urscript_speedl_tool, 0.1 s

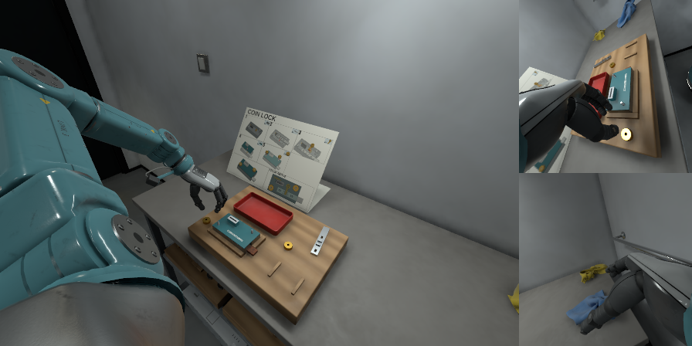R 443 343 -105, -16 53 83, 97 -6 22, 96, tips 15 -12 123, 21 106 124, 4 106 125. L -150 459 506, 0 100 1, -100 0 3, 30, tips 15 -24 124, 24 -69 125, 7 -70 126. Base. Head 55 34. Camera 570, 0 55 83, 100 0 0

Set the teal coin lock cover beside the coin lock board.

speedl(in_tool([0.000, 0.000, 0.000, 0.00, 0.00, 0.00]), a=5) # right
rq_move(0) # right
set_thumb([0.000, 0.000, 0.000]) # right
set_index([0.000, 0.000, 0.000]) # right
set_middle([0.000, 0.000, 0.000]) # right
speedl(in_tool([0.008, -0.057, -0.005, -0.07, 0.01, 1.85]), a=5) # left
rq_move(175) # left
set_thumb([0.000, 0.000, 0.000]) # left
set_index([0.000, 0.000, 0.000]) # left
set_middle([0.000, 0.000, 0.000]) # left
set_base([0.000, 0.000, 0.00])
set_head([0.00, 0.00])
